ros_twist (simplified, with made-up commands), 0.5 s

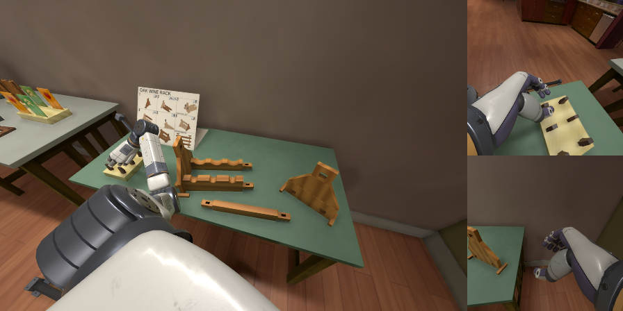R 529 -321 1068, 21 57 -79, 97 1 26, 53, tips 15 12 124, 21 80 126, 4 81 125, -13 81 122, -27 83 109. L 157 789 916, -18 70 -69, 94 33 8, 26, tips 15 -26 124, 24 -67 126, 6 -67 125, -10 -40 66, -21 -39 60. Base. Head 40 44. Camera 113 53 1421, 55 46 -69, 64 -77 0

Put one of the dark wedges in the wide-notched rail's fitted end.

right_twist: {linear: {x: 0.000, y: 0.000, z: 0.000}, angular: {x: 0.00, y: 0.00, z: 0.00}}
right_gripper: {position: 0.054}
right_thumb: {thumb_x: 0.000, thumb_y: 0.000, thumb_z: 0.000}
right_index: {index_x: 0.000, index_y: 0.000, index_z: 0.000}
right_middle: {middle_x: 0.000, middle_y: 0.000, middle_z: 0.000}
right_ring: {ring_x: 0.000, ring_y: 0.000, ring_z: 0.000}
right_little: {little_x: 0.000, little_y: 0.000, little_z: 0.000}
left_twist: {linear: {x: -0.018, y: -0.003, z: -0.066}, angular: {x: -0.08, y: 0.07, z: 0.12}}
left_gripper: {position: 0.026}
left_thumb: {thumb_x: 0.000, thumb_y: 0.000, thumb_z: 0.000}
left_index: {index_x: 0.000, index_y: 0.000, index_z: 0.000}
left_middle: {middle_x: 0.000, middle_y: 0.000, middle_z: 0.000}
left_ring: {ring_x: 0.000, ring_y: 0.000, ring_z: 0.000}
left_little: {little_x: 0.000, little_y: 0.000, little_z: 0.000}
cmd_vel: {linear: {x: 0.000, y: 0.000}, angular: {z: 0.000}}
head: {pan: 0.00, tilt: 0.00}
